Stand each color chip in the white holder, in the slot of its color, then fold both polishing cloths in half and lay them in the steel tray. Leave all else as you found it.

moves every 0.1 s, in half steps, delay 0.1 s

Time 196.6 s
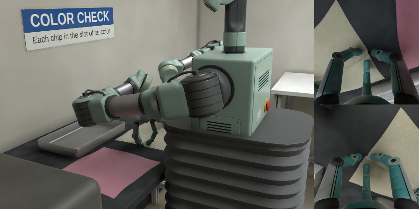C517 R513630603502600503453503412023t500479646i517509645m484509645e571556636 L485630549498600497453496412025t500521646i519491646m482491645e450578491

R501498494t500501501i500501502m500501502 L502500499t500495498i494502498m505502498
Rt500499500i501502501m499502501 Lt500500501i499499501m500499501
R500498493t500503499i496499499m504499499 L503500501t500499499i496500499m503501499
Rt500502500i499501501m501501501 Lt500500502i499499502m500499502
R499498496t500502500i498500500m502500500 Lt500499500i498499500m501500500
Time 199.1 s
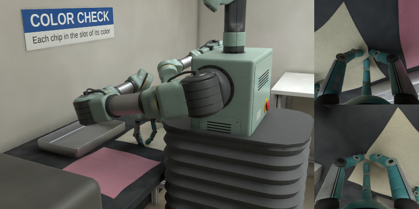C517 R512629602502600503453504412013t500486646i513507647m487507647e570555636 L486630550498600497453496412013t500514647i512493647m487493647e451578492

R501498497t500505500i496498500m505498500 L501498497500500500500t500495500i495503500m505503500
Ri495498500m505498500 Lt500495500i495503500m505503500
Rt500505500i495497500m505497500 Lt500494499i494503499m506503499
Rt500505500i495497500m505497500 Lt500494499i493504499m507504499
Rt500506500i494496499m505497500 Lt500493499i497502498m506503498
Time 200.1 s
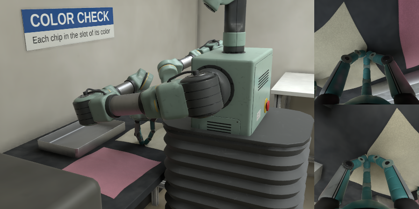C517 R512629602502600504453504412000t500492649i508506649m497503648e569555636 L485629550498600497453497412000t500506647i509495649m493497648e451578492

hold
R501496497 L501496497
R502494499 L501494497
R501490497 L501492497
R501488497 L501490497
R501484497 L502484499
R501478497 L502478499
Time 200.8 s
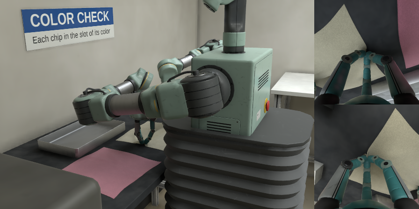C517 R512628602502600504453504412000t500493648i507506649m497503648e569554636 L485628550498600497453497412000t500506647i509495649m493497648e451577492

R501470497 L502470499
R501464497 L501464497
R501462497 L501462497
R502466496 L501466497
R502474496 L501476497
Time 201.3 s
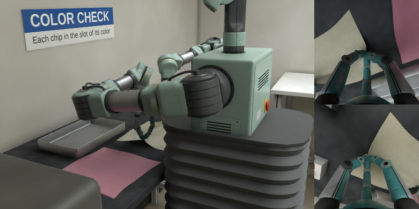C517 R512622602502600504453504412000t500492648i508506649m497503647e570552636 L485622550498600497453497412000t500506647i509495649m493497648e450573492

L502486496
hold
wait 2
R501486497 L501488497
R501474497 L501474497
R501448497 L501448497
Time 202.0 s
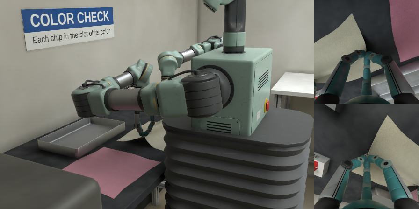C517 R512620602502600504453504412000t500492648i508506649m497503647e571550636 L485620550498600497453497412000t500506647i509495649m493497648e450571493

R501424497 L501424497
R499400496 L499402496
R493390490 L496390491
R476398471e465444487 L477398472
R454414449e432446481 L454414449
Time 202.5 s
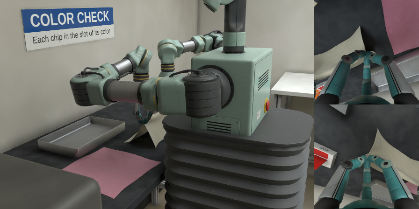C517 R512603601501600504453504412000t500493648i508506649m497503647e570542635 L485603549498600497453497412000t500506647i509495649m493497648e449557493

R434444426e400456473 L431446426
R418470410e377470464 L418470410
R411488403 L413488402
R408496402 L411494403
R411498406 L411498406
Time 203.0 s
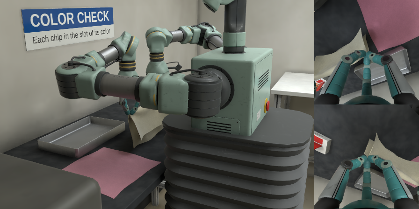C517 R497594586502600504453505412000t500493648i508506649m497503648e547535627 L470594534499600497453497412000t500506647i509495649m493497648e441552472

R409500414 L409500414
R406506438 L403506437
R401514467 L401514467
R403522502 L403522502
R406528529 L407528526
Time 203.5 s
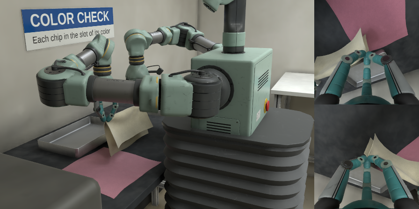C517 R478596573502600504453505412000t500493648i508506649m497503648e527535617 L451596521499600497453497412000t500506647i509495649m493497648e438551455

R414534541 L414532541
R421538543 L421536543
R427542539 L426542540
R431544537 L428544536
R432544536 L431546534502500503500
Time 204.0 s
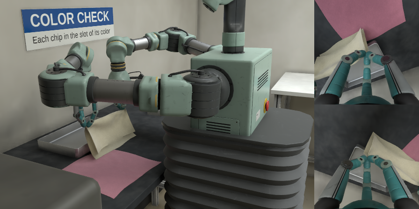C517 R460604580502600504453504412000t500493648i508506649m497503648e519541612 L433604528499600497453497412000t500506647i509495649m493497648e439554461

R432542536502500506500 L434544534503500505500
R434538534504500509500 L434540534504500509500
R437536535505500511500 L436536533505500511500
R442534532507500510500t500513493 L439532531505500511500
R445534529506500508500 L445532529506500508500
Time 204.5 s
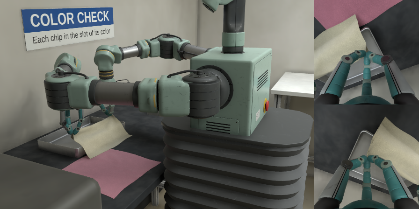C517 R445612588498600505453504412000t500493648i508506649m497503648e513547607 L419613536495600499453497412000t500506647i509495649m493497648e440558469

R451532523504500507500 L452532525504500507500
R458532521502500506500 L458532521
R465530519 L465532519
R469532518 L468532517
R468532517501500502500 L471534517
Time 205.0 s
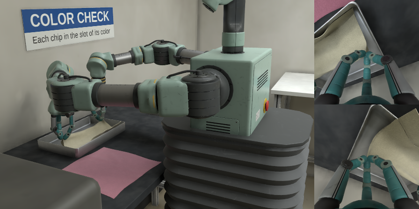C517 R436620593495600507453504412000t500493648i507506649m497503648e508553601 L408620541492600501453497412000t500506647i509495649m493497648e442562476

R470534516 L470534516499500503500
R473530513 L473528513
R479524512 L478522510
R487514506 L487512506501500502500
hold
